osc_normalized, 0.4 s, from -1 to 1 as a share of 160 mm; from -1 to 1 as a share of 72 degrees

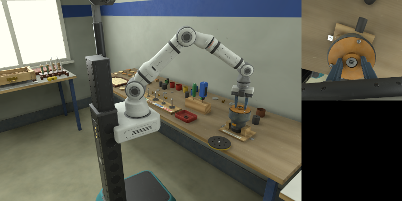R 567 -336 935, 1 0 -100, 51 -86 1, 40. Base. Camera -444 -1104 1484, 44 81 -39, 87 -49 -4

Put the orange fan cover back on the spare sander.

[-0.002, 0.004, -0.011, 0.000, 0.000, 0.000, 0.34, 0.000, 0.000, 0.000]
